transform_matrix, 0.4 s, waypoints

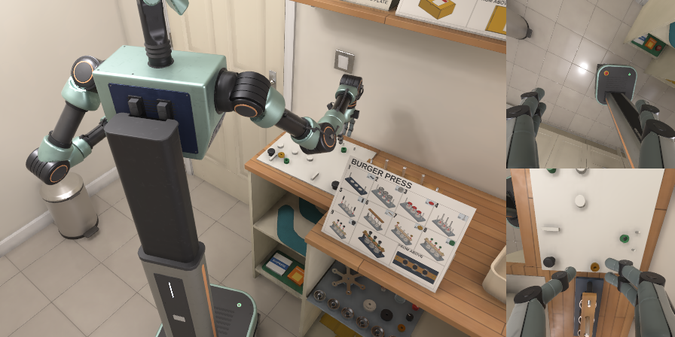R 528 -482 169, 0 -1 -100, 96 -27 0, 41, tips 0 -30 146, 12 29 147, -12 28 147. L 215 285 126, 0 0 -100, 0 -100 0, 126, tips 0 75 145, 12 -74 147, -12 -74 147. Base. Camera -865 -521 1203, 72 22 -66, 27 -96 -3
right matrix: 0.270 0.963 0.000 0.528 0.963 -0.270 -0.006 -0.482 -0.006 0.002 -1.000 0.169; gripper: 0.041; thumb: 0.000 -0.030 0.146; index: 0.012 0.029 0.147; middle: -0.012 0.028 0.147
left matrix: 1.000 -0.001 0.000 0.215 -0.001 -1.000 -0.003 0.285 0.000 0.003 -1.000 0.126; gripper: 0.126; thumb: 0.000 0.075 0.145; index: 0.012 -0.074 0.147; middle: -0.012 -0.074 0.147
base: 0.000 0.000 0.000

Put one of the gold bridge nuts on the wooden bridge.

right matrix: 0.270 0.963 0.001 0.527 0.963 -0.270 -0.004 -0.483 -0.003 0.002 -1.000 0.169; thumb: 0.000 -0.029 0.146
left matrix: 1.000 -0.001 0.002 0.214 -0.001 -1.000 -0.001 0.284 0.002 0.001 -1.000 0.126
base: -0.050 0.066 0.198
